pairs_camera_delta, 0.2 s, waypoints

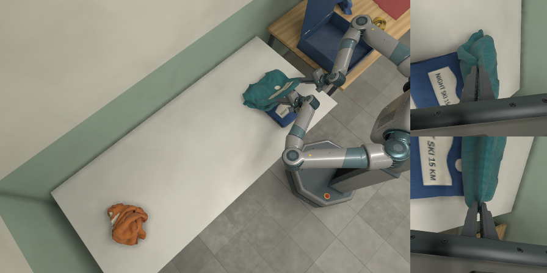R 624 -363 1658, -42 -17 89, -53 -75 -39, 7. L 460 -223 1608, -41 -17 89, -52 -76 -39, 5. Base. Camera 2425, -1 -35 -94

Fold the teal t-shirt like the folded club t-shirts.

R: position x=+28 y=+44 z=+27 rotation rx=-1.5 ry=+1.2 rz=-0.4 grip=-1 | L: position x=+28 y=+44 z=+28 rotation rx=-1.4 ry=+1.0 rz=-0.6 grip=-5 | base forward=+0 left=+0 turn_left=+0.0
